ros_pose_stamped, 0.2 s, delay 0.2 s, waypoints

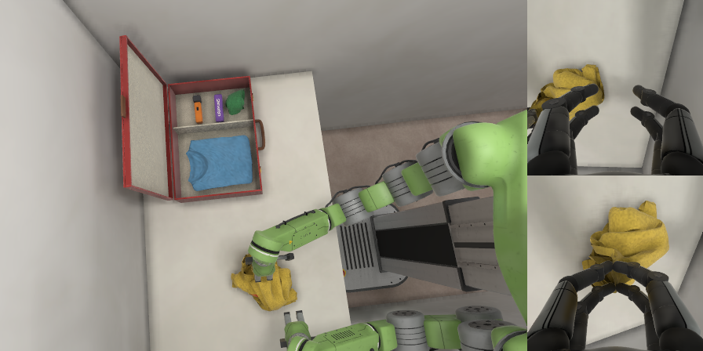R 538 6 114, 8 29 -95, -1 96 29, 0, tips 18 -9 145, 18 4 142, -18 8 144, -18 -7 144. L 459 193 160, 0 0 -100, 0 100 0, 49, tips 18 33 147, 18 -32 147, -18 -32 147, -18 33 147. Base. Camera 515 -77 1257, -2 -19 -98, -99 12 -1
right_pose: {position: {x: 0.5377, y: 0.0065, z: 0.1136}, orientation: {x: 0.003, y: 0.989, z: 0.145, w: 0.042}}
right_gripper: {position: 0.0000}
right_thumb: {thumb_x: 0.0184, thumb_y: -0.0088, thumb_z: 0.1446}
right_index: {index_x: 0.0184, index_y: 0.0042, index_z: 0.1423}
right_middle: {middle_x: -0.0184, middle_y: 0.0081, middle_z: 0.1440}
right_ring: {ring_x: -0.0184, ring_y: -0.0070, ring_z: 0.1442}
left_pose: {position: {x: 0.4592, y: 0.1926, z: 0.1603}, orientation: {x: -0.002, y: 1.000, z: -0.002, w: 0.001}}
left_gripper: {position: 0.0486}
left_thumb: {thumb_x: 0.0184, thumb_y: 0.0325, thumb_z: 0.1471}
left_index: {index_x: 0.0184, index_y: -0.0321, index_z: 0.1472}
left_middle: {middle_x: -0.0184, middle_y: -0.0324, middle_z: 0.1469}
left_ring: {ring_x: -0.0184, ring_y: 0.0325, ring_z: 0.1469}
base: {forward: 0.0000, left: 0.0000, turn_left: 0.000}

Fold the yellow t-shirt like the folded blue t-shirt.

right_pose: {position: {x: 0.5476, y: 0.0053, z: 0.1536}, orientation: {x: 0.002, y: 0.989, z: 0.129, w: 0.076}}
right_thumb: {thumb_x: 0.0184, thumb_y: 0.0082, thumb_z: 0.1354}
right_index: {index_x: 0.0184, index_y: -0.0161, index_z: 0.1312}
right_middle: {middle_x: -0.0184, middle_y: -0.0156, middle_z: 0.1300}
right_ring: {ring_x: -0.0184, ring_y: 0.0185, ring_z: 0.1295}
left_pose: {position: {x: 0.4590, y: 0.1929, z: 0.1599}, orientation: {x: -0.002, y: 1.000, z: -0.001, w: 0.002}}
left_gripper: {position: 0.0490}
left_thumb: {thumb_x: 0.0184, thumb_y: 0.0327, thumb_z: 0.1471}
left_index: {index_x: 0.0184, index_y: -0.0323, index_z: 0.1472}
left_ring: {ring_x: -0.0184, ring_y: 0.0320, ring_z: 0.1469}
base: {forward: 0.0000, left: 0.0007, turn_left: 0.000}
